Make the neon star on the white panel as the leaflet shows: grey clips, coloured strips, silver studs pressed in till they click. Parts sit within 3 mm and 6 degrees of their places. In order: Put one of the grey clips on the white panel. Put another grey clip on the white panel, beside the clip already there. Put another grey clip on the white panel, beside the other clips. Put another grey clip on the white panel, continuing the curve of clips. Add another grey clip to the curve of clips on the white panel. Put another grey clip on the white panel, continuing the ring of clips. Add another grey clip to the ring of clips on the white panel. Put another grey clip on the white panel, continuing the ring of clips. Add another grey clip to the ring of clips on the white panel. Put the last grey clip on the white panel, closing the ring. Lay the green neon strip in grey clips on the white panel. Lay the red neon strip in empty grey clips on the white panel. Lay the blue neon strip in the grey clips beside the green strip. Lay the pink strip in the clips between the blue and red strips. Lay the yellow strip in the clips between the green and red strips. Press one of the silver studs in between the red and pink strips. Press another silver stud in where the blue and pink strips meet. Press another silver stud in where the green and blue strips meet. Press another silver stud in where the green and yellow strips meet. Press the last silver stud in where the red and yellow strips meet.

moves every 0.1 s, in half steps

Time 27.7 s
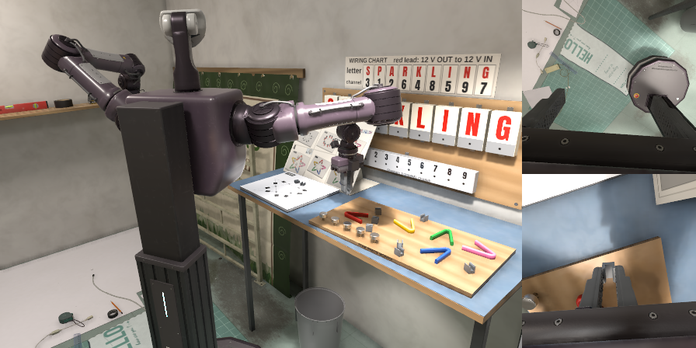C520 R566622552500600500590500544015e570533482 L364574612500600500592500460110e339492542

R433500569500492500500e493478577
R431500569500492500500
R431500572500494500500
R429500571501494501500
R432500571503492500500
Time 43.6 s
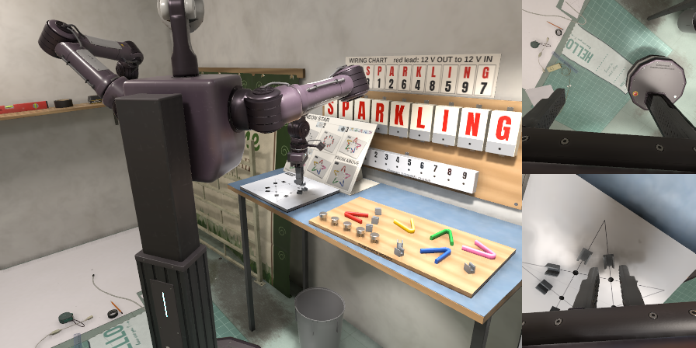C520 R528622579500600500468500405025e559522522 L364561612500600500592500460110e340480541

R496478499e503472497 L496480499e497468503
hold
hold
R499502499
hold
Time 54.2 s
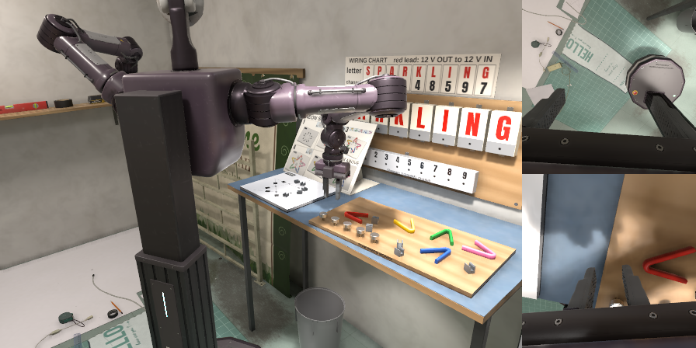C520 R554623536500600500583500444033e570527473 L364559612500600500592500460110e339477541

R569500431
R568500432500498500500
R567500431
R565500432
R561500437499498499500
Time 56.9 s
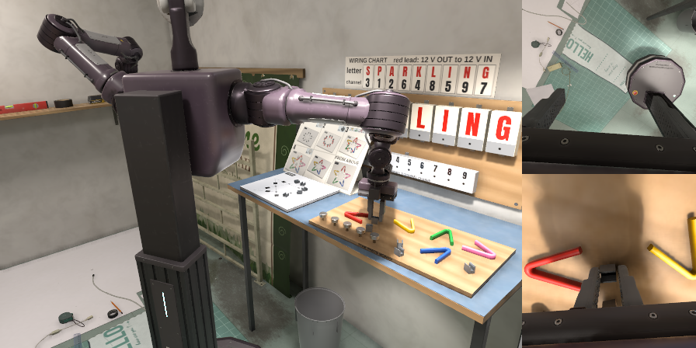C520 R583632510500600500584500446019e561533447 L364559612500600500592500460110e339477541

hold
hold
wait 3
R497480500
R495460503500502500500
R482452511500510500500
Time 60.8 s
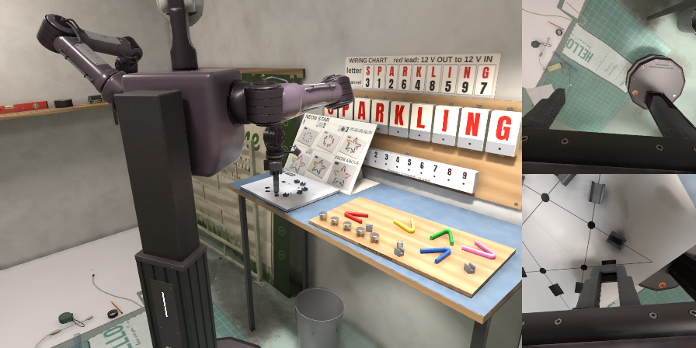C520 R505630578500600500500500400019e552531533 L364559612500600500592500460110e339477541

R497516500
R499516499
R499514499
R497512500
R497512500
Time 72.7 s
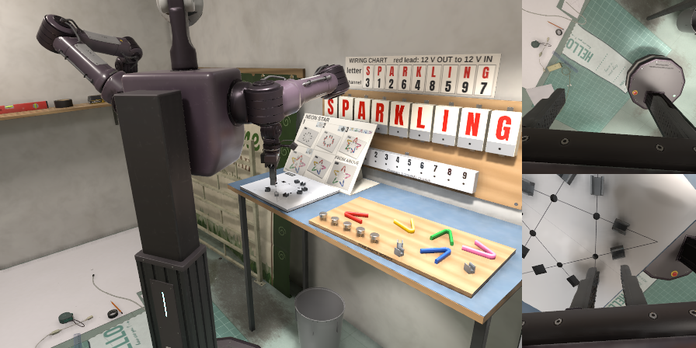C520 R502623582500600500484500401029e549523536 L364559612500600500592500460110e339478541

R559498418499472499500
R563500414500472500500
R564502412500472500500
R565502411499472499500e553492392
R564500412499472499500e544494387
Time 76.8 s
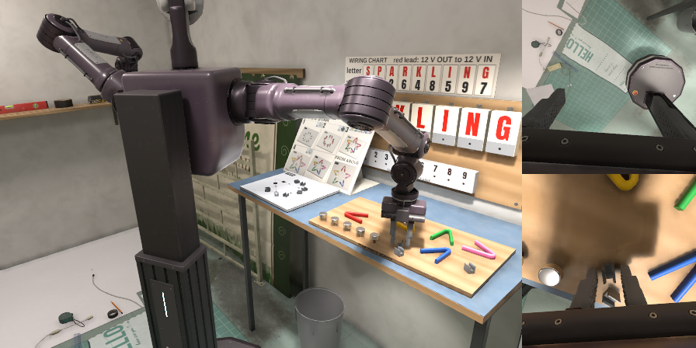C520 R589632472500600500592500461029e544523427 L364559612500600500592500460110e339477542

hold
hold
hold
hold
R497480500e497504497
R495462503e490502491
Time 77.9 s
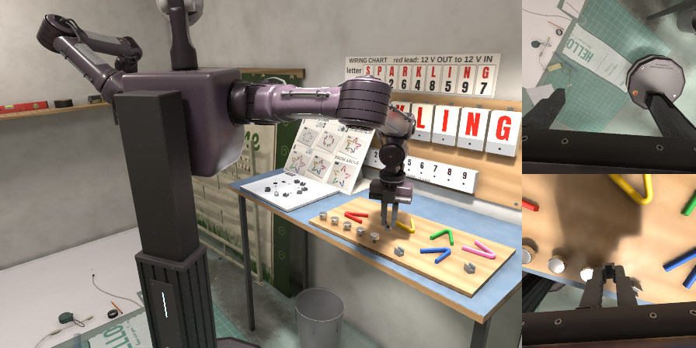C520 R581621483500600500588500452015e543523426 L364559612500600500592500460110e339478542

R438500582500514500500e536520532
R436500585500514500500
R436500585500516500500
R436502585500516500500
R434502586501514501500
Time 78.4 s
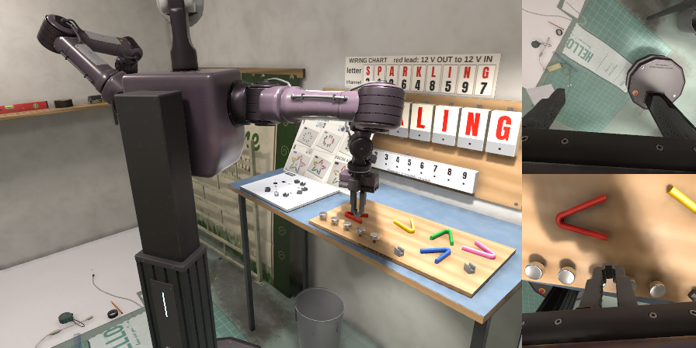C520 R564622506500600500580499440015e556527439 L364559612500600500592500460110e339478542

R436500585501514501500
R436498585500516500500
R434500586500516500500
R434500586500514500500
R436500585500514500500e528510605
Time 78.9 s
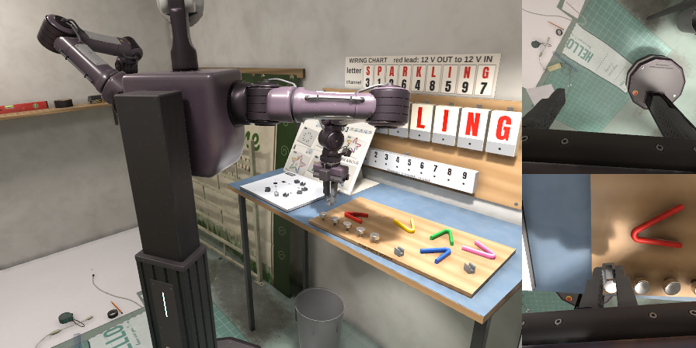C520 R547621530500600500571500430015e568532465 L364559612500600500592500460110e339478541

R436500582500516500500e518502607
R436500585500516500500
R433500585501514501500e498498608
R433500585501514501500e490480608
R436500585501514499500e480468610 Le501498501
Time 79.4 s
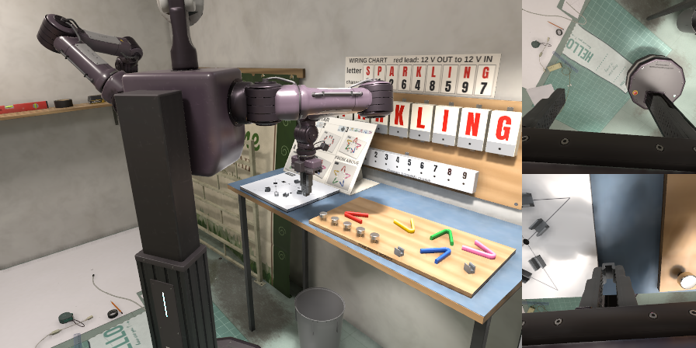C520 R530622553499600499560500420015e569531498 L364559612500600500591500460110e339477541

R437500583501514499500e472478601
R436500585500514500500e462478597 Le500498500
R436500585500514500500e453486592
R437500586503514500500e450496581
R437498583501516501500e444490576
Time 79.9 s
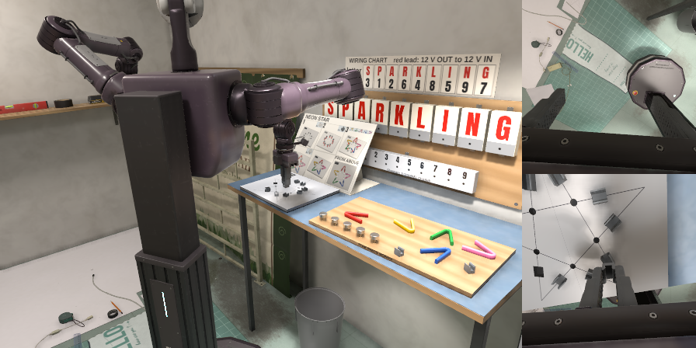C520 R513622577500600500548500413015e556526527 L364559612500600500592500460110e339478541

R438500582500516500500e439488572
R442504577501514499500e440502562
R448508568503514500500e446510549
R458518554501514501500e458516535
R471526536501514501500e469524520
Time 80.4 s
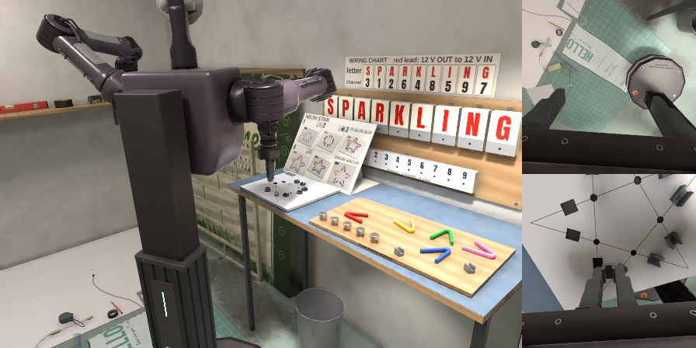C520 R498624597500600499535500406015e539526545 L364559612500600500592500460110e339477541

R483526519501510499500 Le507498498
R492516509501506499500e496512504
R496510502
hold
hold
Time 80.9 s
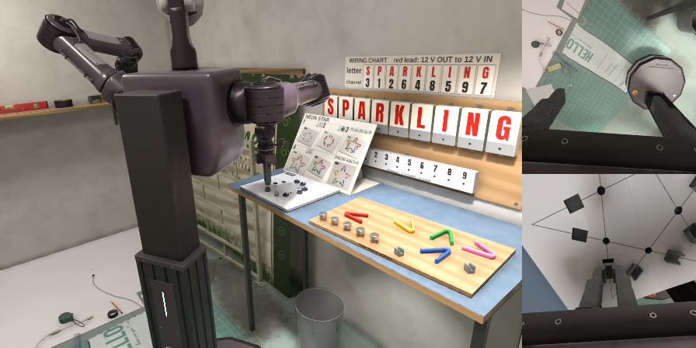C520 R496628600500600500530500405015e536529547 L364559612500600500591500460110e339477541

R497506500
R496514499
R496518499
R497516500
R497514500
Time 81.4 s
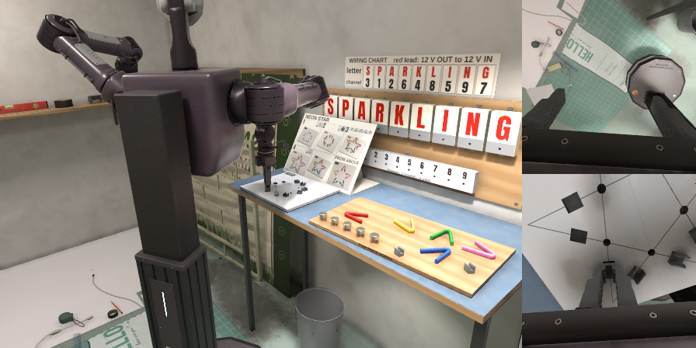C520 R496631600500600500530500405015e535531547 L364559612500600500592500460110e339477541

R499514499
R499514499
R497512500
hold
hold
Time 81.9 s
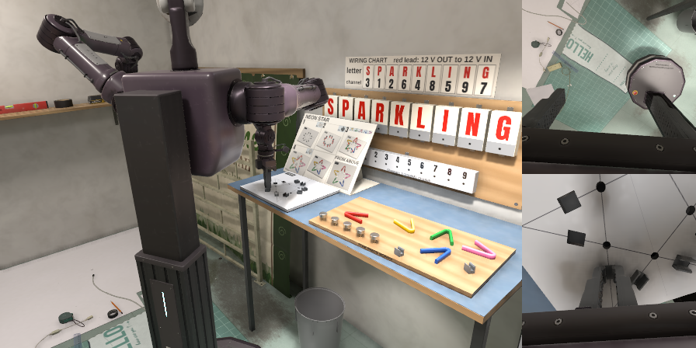C520 R496634600500600500530500405015e535533548 L364559612500600500592500460110e339477541

R499502499
hold
hold
hold
R497500500500500500510
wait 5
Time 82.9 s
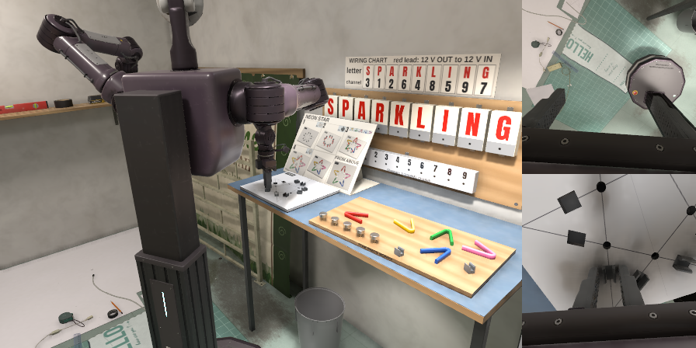C520 R496634600500600500530500405025e535533548 L364559612500600500592500460110e339477541

R499490499
R499472499
R502458491500500500508
R510450477
R521460458
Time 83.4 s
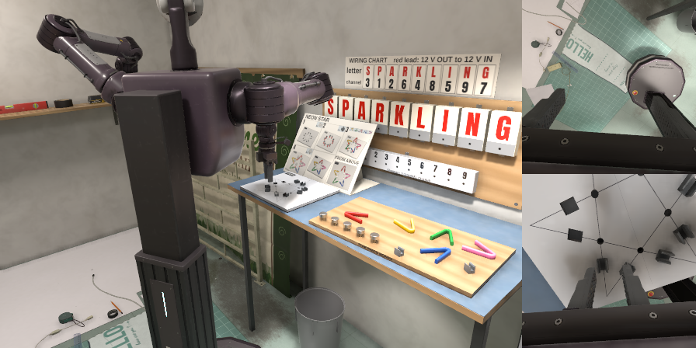C520 R498626598500600500530500405033e539528545 L364559612500600500592500460110e339477541

R535480440500498500500
R545496425
R551500415499498499500
R555502407499498499500e567492418
R555502404e566488407
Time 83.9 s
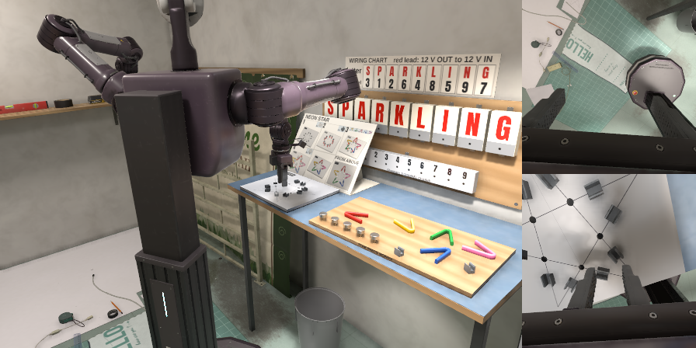C520 R511623577500600500532500405033e556526528 L364559612500600500592500460110e339478541

R555500404500498500500
R555500407
R555502407497498500500
R555500407
R557500406500498500500
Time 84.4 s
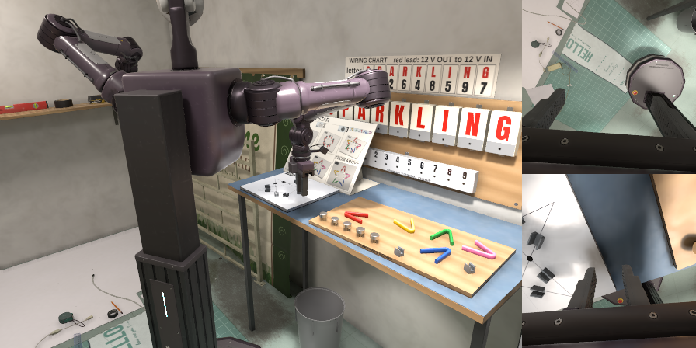C520 R527623551500600500533500406033e569525500 L364559612500600500592500460110e339477541

R557500406
R557500406499498499500
R554500406499498499500
R554500406
R552502407500498500500
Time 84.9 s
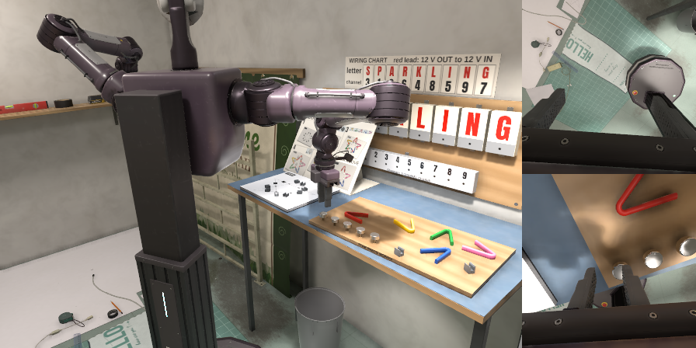C520 R545623522500600500535500406033e567530461 L364559612500600500592500460110e339477542

R554502406
R557500406e432506384
R557500406e433480404
R557500406499498499500e436458422 Le501498499
R558500407e440456439
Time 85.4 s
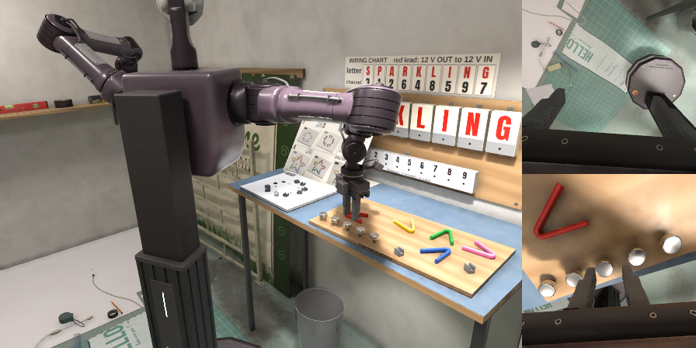C520 R560623499499600500537500407033e550528432 L364559612500600500592500460110e339477542

R558500407
R555498407500498500500
R557500406
R553500410500498497500e463490475
R546500421500498497500e475496486
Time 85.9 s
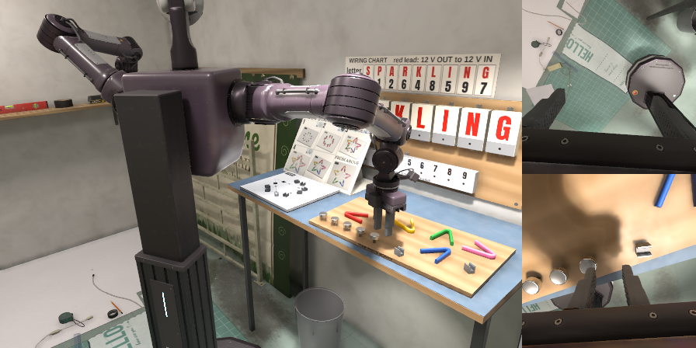C520 R577623471500600500538500408033e536521421 L364558612500600500591500460110e339477542

R536504435500498500500e490494496
R527506452e499498499
R518510471e506502502
R508516485499498499500
R500514494
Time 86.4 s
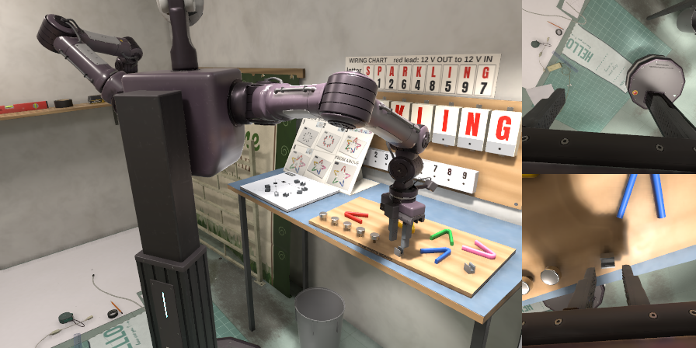C520 R583626462500600500540500408033e533520420 L364559612500600500592500460110e339478542

hold
R497502500
hold
hold
R500512503
R503524505
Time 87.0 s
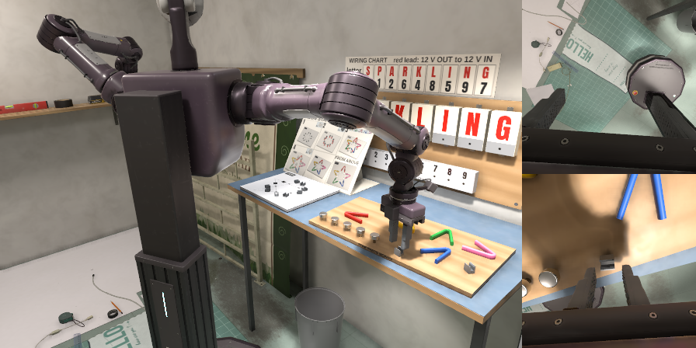C520 R584627462500600499540499408033e535520420 L364559612500600500592500460110e339478542

R503526505
R502522504
R499514501
hold
hold
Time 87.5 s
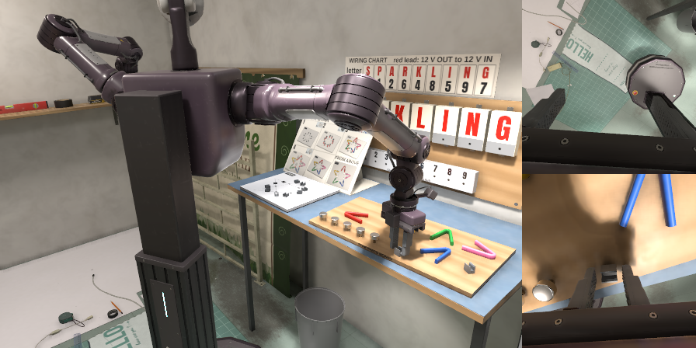C520 R585632463500600499540499408033e537522422 L364559612500600500592500460110e339478542

R497498500501498499467
hold
R497500500500500500500
hold
hold
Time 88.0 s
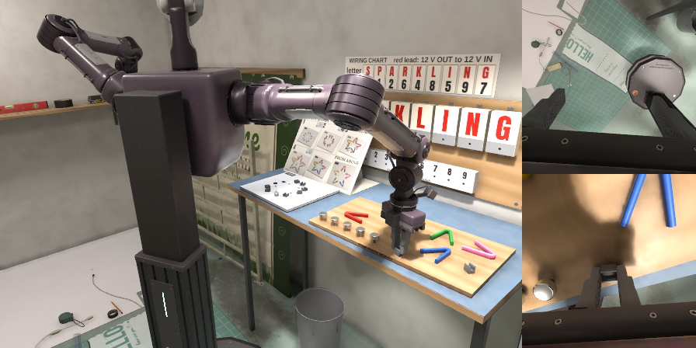C520 R585632463500600500540500408019e537521422 L364559612500600500592500460110e339478542

hold
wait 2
R497482500
R496462502e493498496
R488452513500504500500e491498495
R479454532500506500500e500498500
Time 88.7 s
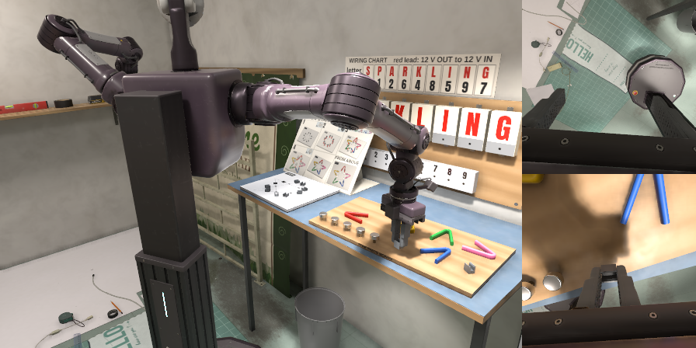C520 R584625464500600500539500408019e535521420 L364559612500600500592500460110e339478542

R469472553500506500500e512506505
R462492570500506500500e526514515
R456500584500506500500e540516527
R450500590499506501500e547516531
R448500593501506501500e552518541
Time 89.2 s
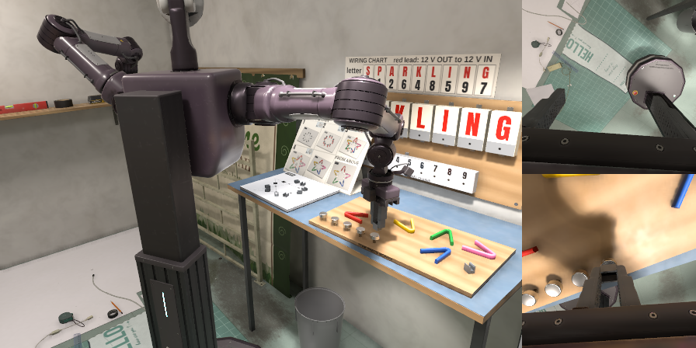C520 R574621484500600499534499406019e541523424 L364559612500600500592500460110e339478542

R446500594501506501500e555514546
R448500593500508500500e559520557
R448500593500508500500
R448500593500506500500
R448500593500506500500
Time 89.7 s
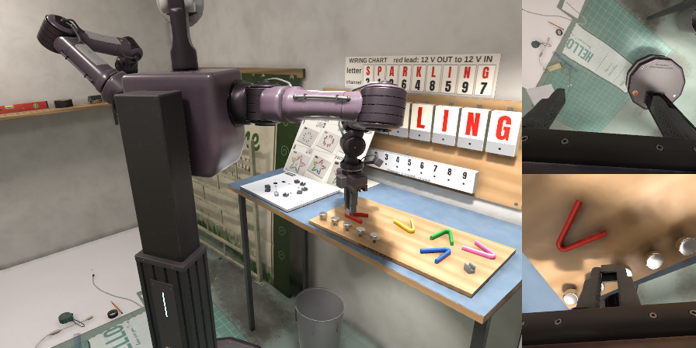C520 R560621510500600500528500404019e558528442 L364559612500600500592500460110e339478542

R448502593500506500500
R448500593501506501500
R448500593501506501500
R448500593500508500500
R448500593501508499500e518508607
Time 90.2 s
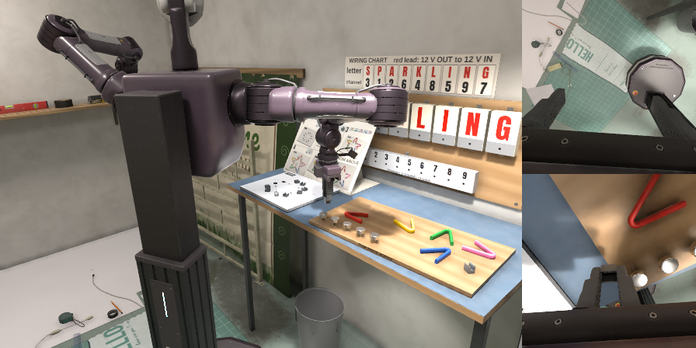C520 R546622535500600500521500402019e569533471 L364559612500600500592500460110e339478541

R448500593501506499500e509500604
R448500593500506500500e500492609
R446500591500506500500e491478610
R449498591501506499500e482470605
R449498591503506500500e475482595
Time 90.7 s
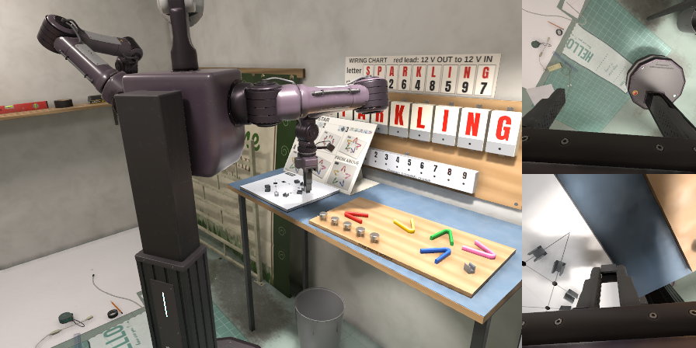C520 R532621561500600500515499401019e568529504 L364559612500600500592500460110e339478541

R446500591501506501500e466484593 Le499494501
R449502591500506500500e459482589
R450500592500506500500e453486584
R449498591500506500500e441486582
R448500593503506500500e441490573
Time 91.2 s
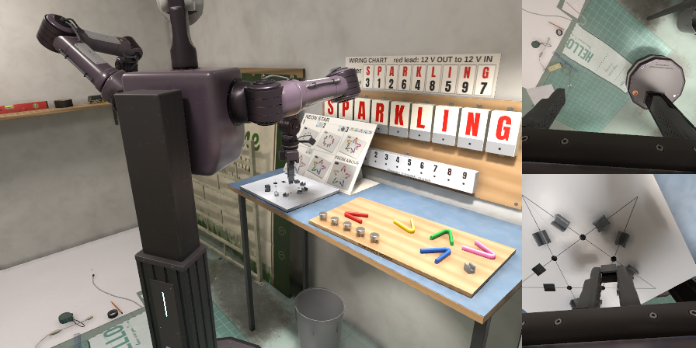C520 R518622587500600499509499400019e554524531 L364559612500600500592500460110e339478541

R449500591503508500500e435504568
R451502585501508499500
R458512572501506499500
R468518557503506500500
R477524538500506500500
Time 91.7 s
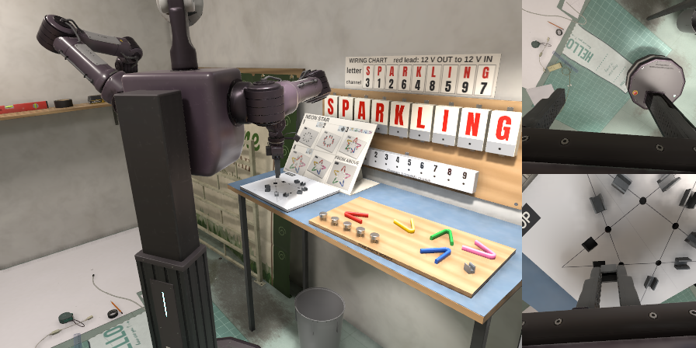C520 R507624609500600500503500400019e535527547 L364559612500600500592500460110e339478541

R486524522500506500500
R492520509
R496510502503502500500
hold
R499500499
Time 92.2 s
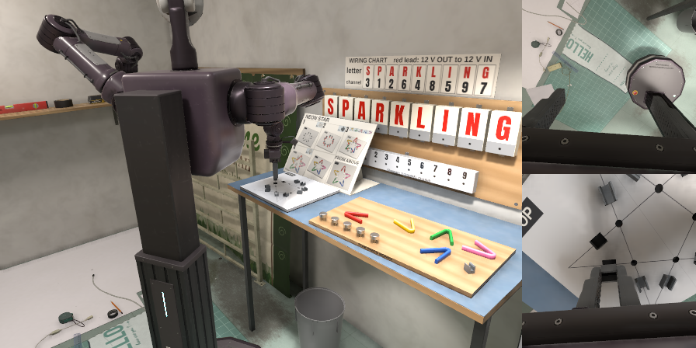C520 R505628612500600501500501400019e532530550 L364559612500600500592500460110e339478541

hold
R497502500
R496510499499500499500
R496516499
R496518499
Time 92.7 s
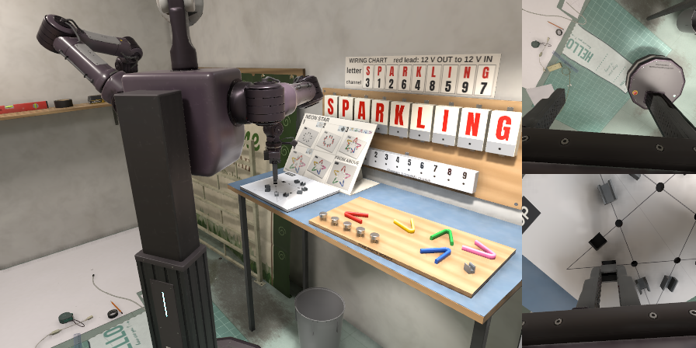C520 R505629612500600500500500400019e530531550 L364559612500600500592500460110e339478541

R499516499
R499514499
R497514500
R497514500
R497514500
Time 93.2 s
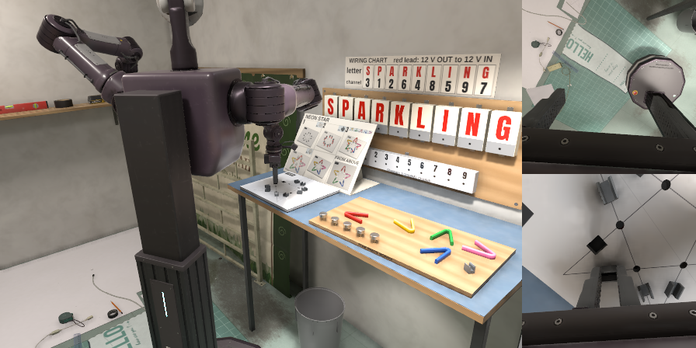C520 R505633612500600500500500400019e529534551 L364559612500600500592500460110e339478541

hold
hold
R497504500500500500510
hold
hold
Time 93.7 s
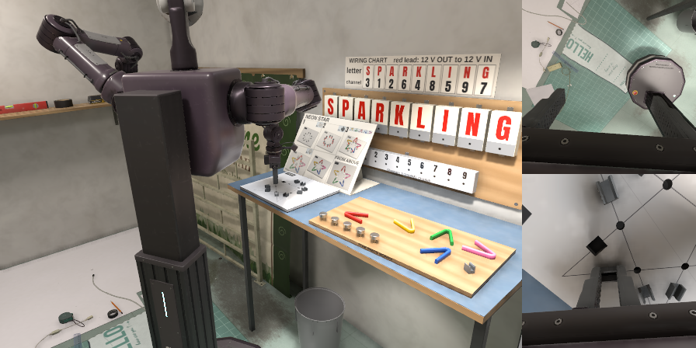C520 R505634612500600499500499400026e529534551 L364559612500600500592500460110e339478541

hold
R499498499
R499480499
R500460497500500500504
R506450484
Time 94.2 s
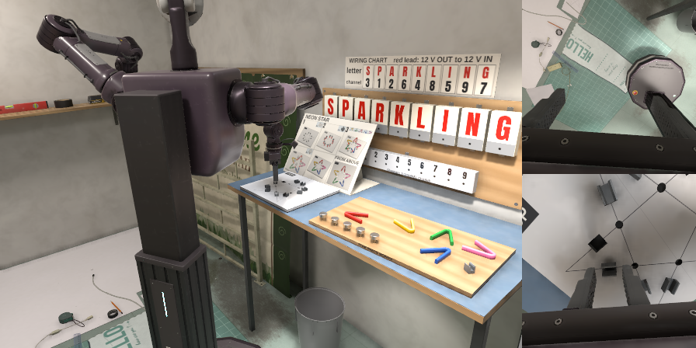C520 R505629611500600500500500400033e530532550 L364559612500600500592500460110e339478541

R517452469
R531468450
R541488432e575478446
R549498420500498500500
R553500413
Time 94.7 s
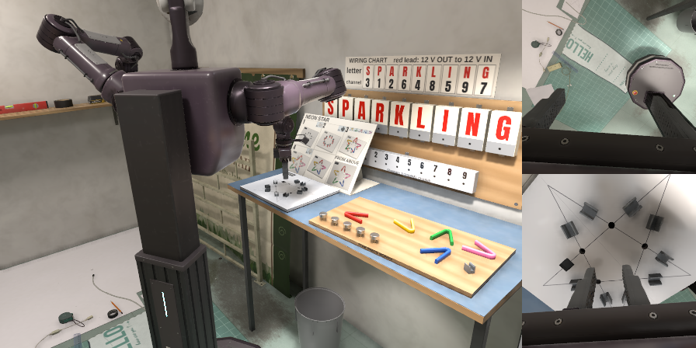C520 R517623594500600500500500400033e547525538 L364559612500600500592500460110e339477541

R555502410
R555500410500498500500
R555500410
R555500410
R555500410e542492401
